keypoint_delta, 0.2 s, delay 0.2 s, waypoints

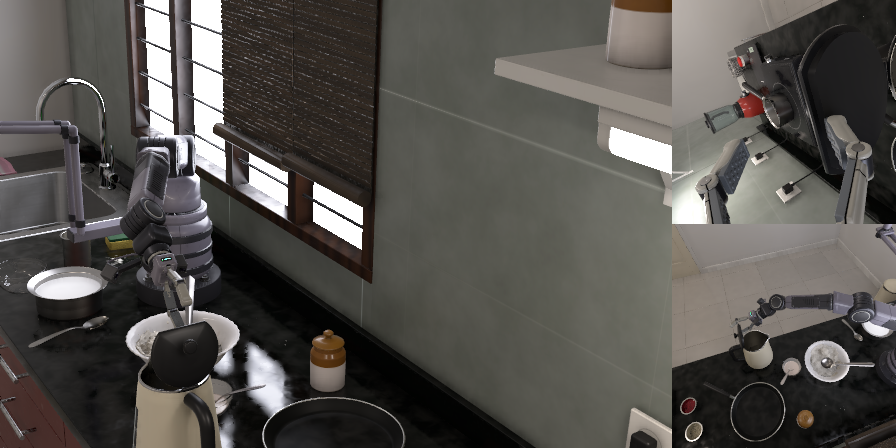R -231 722 1457, 43 49 -76, -24 87 43, 59. Camera 1048, 1 36 93, 100 -2 0

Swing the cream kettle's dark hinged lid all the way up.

R501499500502489496502499496
